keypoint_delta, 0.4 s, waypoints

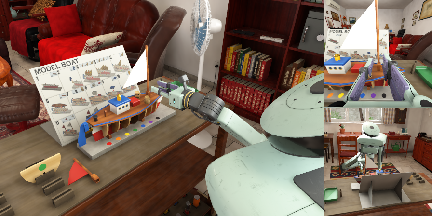R -4 463 930, -71 7 70, 70 0 72, 24. Base. Camera 653, 1 51 86, 100 -2 0

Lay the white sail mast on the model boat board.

R464511537501489502501490502 B500500500
